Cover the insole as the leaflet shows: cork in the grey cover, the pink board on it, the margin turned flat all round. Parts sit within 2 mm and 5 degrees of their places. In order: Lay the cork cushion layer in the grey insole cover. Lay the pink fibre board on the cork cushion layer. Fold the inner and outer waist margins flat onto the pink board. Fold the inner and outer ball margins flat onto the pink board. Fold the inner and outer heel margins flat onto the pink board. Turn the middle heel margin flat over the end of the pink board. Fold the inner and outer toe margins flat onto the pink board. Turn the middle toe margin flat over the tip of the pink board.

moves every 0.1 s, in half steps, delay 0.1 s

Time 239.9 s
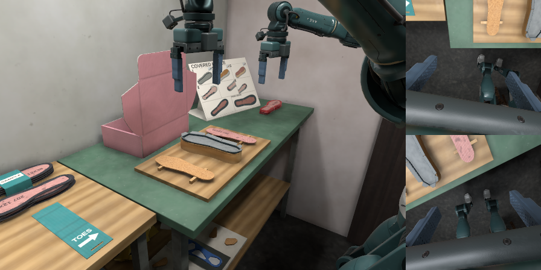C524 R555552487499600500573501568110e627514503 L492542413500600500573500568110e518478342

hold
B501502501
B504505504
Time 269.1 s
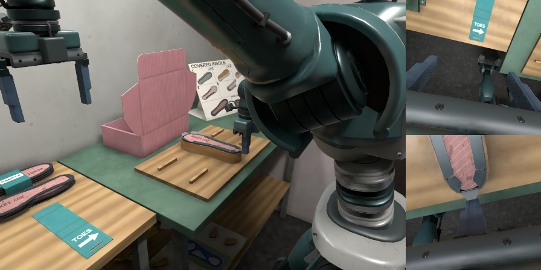C524 R531608457500600500557500582000e591539502 L430542365500600500556500583110e471478302

R483490511
R481494512
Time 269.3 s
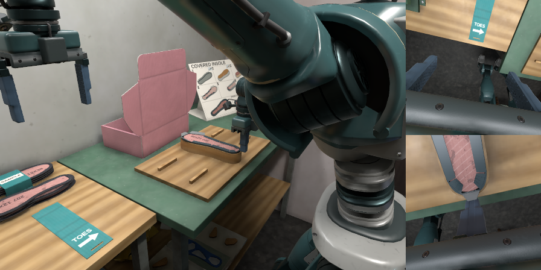C524 R530607459500600499557500582000e590538502 L430542365500600500556500583110e471478302

R484500512
R490504510
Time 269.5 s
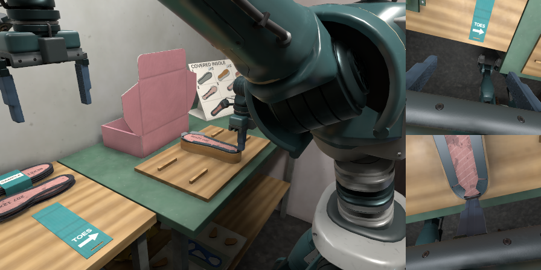C524 R527606460500600499557500582000e589538502 L430542365500600500556500583110e471478302

R496508504
R500512500
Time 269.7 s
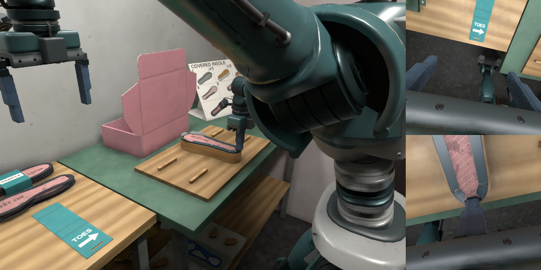C524 R527607461500600499557500582000e589538502 L430542365500600500556500583110e471478302

R500512500
hold
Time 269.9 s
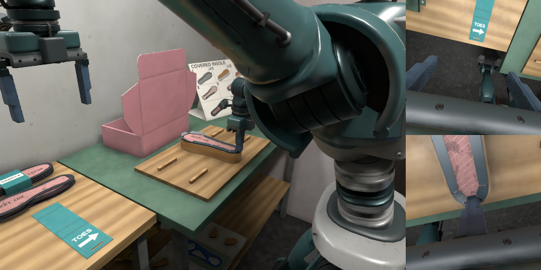C524 R527608461500600500557500582000e588538502 L430542365500600500556500583110e471478302

hold
hold
R500500500
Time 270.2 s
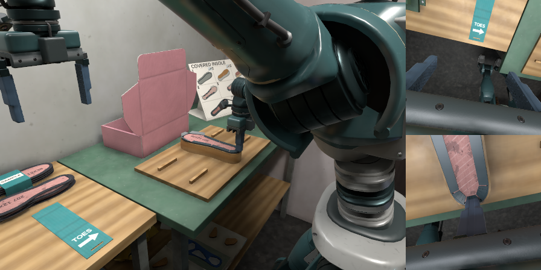C524 R527608461500600500557500582000e588538502 L430542365500600500556500583110e471478302

R499492501500500500540
R487486510500500500540
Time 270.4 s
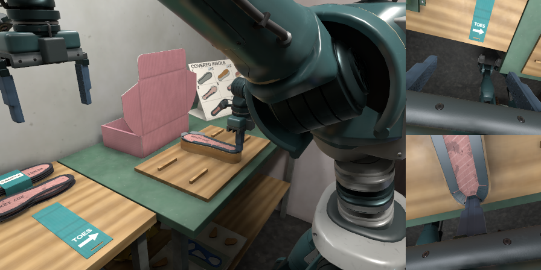C524 R526607461500600500557500582000e588538502 L430542365500600500556500583110e471478302

R474486516500500500540
R461492526500500500540
